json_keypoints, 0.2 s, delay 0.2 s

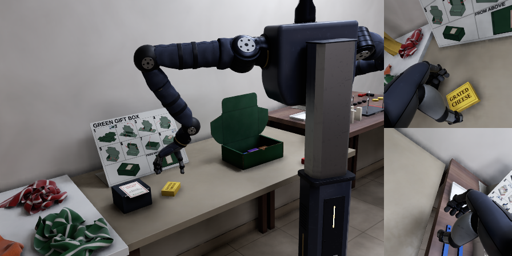R 549 -363 183, 0 0 -100, 98 20 0, 40, tips 15 19 124, 21 74 125, 4 74 125, -12 75 121, -27 77 110. L 214 495 93, 0 0 -100, -48 -88 0, 81, tips 15 1 124, 21 -95 126, 4 -94 126, -12 -95 122, -27 -93 108. Base. Camera -1103 656 658, 94 -19 -28, -21 -97 -7
{"right": {"points": [548.2, -362.6, 302.7, 519.0, -369.1, 182.6, 578.2, -356.8, 182.8], "thumb": [15.3, 18.8, 124.0], "index": [21.3, 74.1, 125.3], "middle": [3.8, 74.4, 125.1], "ring": [-12.5, 74.8, 121.5], "little": [-27.4, 77.2, 109.5]}, "left": {"points": [214.4, 495.3, 213.4, 190.3, 451.0, 93.4, 238.3, 539.7, 93.4], "thumb": [14.6, 1.5, 124.4], "index": [21.0, -94.5, 125.8], "middle": [3.5, -94.3, 125.9], "ring": [-12.5, -94.9, 121.9], "little": [-26.6, -92.5, 107.9]}, "base": [0.0, 0.0, 0.000]}

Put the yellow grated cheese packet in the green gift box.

{"right": {"points": [547.9, -362.1, 303.1, 518.9, -368.7, 183.0, 577.9, -356.4, 183.2], "thumb": [15.4, 18.9, 124.0], "middle": [3.8, 74.1, 125.1], "ring": [-12.4, 74.4, 121.4], "little": [-27.4, 76.8, 109.5]}, "left": {"points": [213.4, 498.7, 152.8, 189.7, 454.1, 32.8, 237.0, 543.4, 32.8], "thumb": [14.7, 1.5, 124.4], "index": [20.9, -94.1, 125.8], "middle": [3.6, -94.0, 125.9], "ring": [-12.4, -94.5, 121.9], "little": [-27.4, -95.9, 106.2]}, "base": [0.0, 0.1, 0.000]}
